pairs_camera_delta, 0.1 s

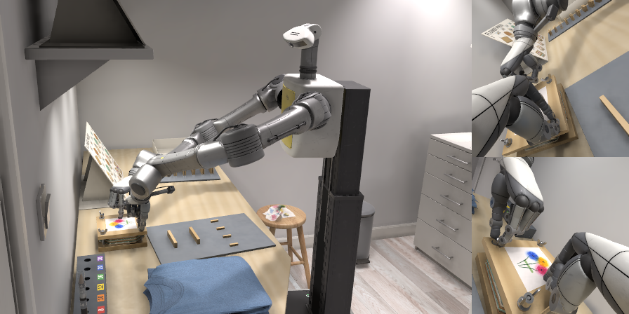R -408 208 1653, -15 99 -5, -52 -12 -85, 0, tips 23 48 87, 18 55 135, 7 47 80, -11 43 71. L -321 231 1566, -4 94 33, 47 31 -83, 0, tips 17 -40 134, 17 -64 136, 7 -48 68, -11 -47 60. Base. Camera 772, 2 -95 -30

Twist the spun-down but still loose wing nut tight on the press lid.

R: position x=-2 y=+18 z=+6 rotation rx=+1.2 ry=+0.5 rz=-0.8 thumb thumb_x=+0 thumb_y=+0 thumb_z=+0 index index_x=-2 index_y=+11 index_z=+2 middle middle_x=+0 middle_y=+0 middle_z=+0 ring ring_x=+1 ring_y=+0 ring_z=+0 | L: position x=-2 y=+2 z=+1 rotation rx=+0.2 ry=+2.1 rz=+0.1 grip=-1 thumb thumb_x=+2 thumb_y=-18 thumb_z=-6 index index_x=+3 index_y=+20 index_z=-8 middle middle_x=+0 middle_y=+1 middle_z=+0 ring ring_x=+0 ring_y=+1 ring_z=+0
